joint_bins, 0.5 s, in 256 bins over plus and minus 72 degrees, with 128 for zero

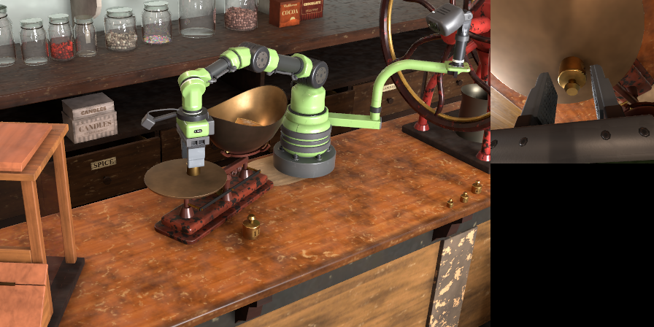R joints 33 62 39 -28 94 1, 373 -239 181, 0 0 -100, -88 -47 0, 41. Camera 1767 87 890, -88 -13 -45, -15 99 2

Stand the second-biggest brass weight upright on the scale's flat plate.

125 110 129 118 151 121 112
